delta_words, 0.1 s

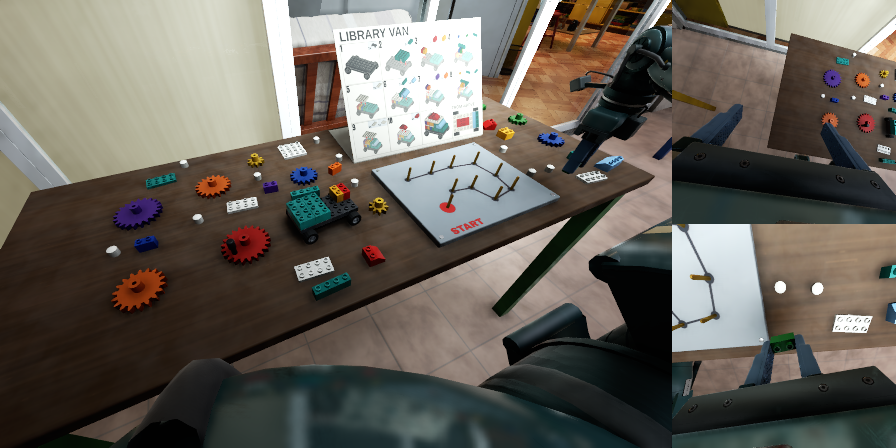R 510 323 492, 1 100 1, 84 -1 54, 30. L -505 58 65, -24 83 51, 91 1 41, 110. Base. Head -24 46. Camera 398, 0 72 70, 100 0 0

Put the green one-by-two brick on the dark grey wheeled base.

R left 50 up 16 near 7 ccw 9 close 11 L right 0 B500500500
